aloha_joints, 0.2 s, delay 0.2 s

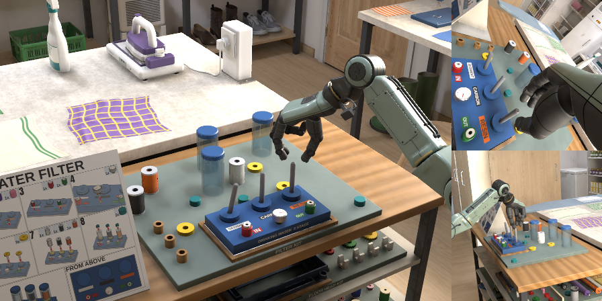R joints -9 -2 125 20 -87 -29, 502 151 169, 7 2 -100, 74 67 6, 30, tips 19 32 148, 31 81 150, 8 81 150, -13 48 80. Torso joints 789. Base. Camera -564 955 927, 75 -44 -49, -50 -87 0
[-0.152, -0.030, 2.179, 0.341, -1.516, -0.498, 0.26, 0.019, 0.032, 0.148, 0.031, 0.081, 0.150, 0.008, 0.081, 0.150, -0.013, 0.048, 0.080, 0.789, 0.000, 0.000, 0.000]

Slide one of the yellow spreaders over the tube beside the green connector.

[-0.019, 0.203, 1.873, 0.587, -1.717, -0.940, 0.41, 0.019, 0.023, 0.148, 0.031, 0.089, 0.150, 0.008, 0.090, 0.150, -0.013, 0.048, 0.079, 0.789, 0.000, 0.000, 0.000]
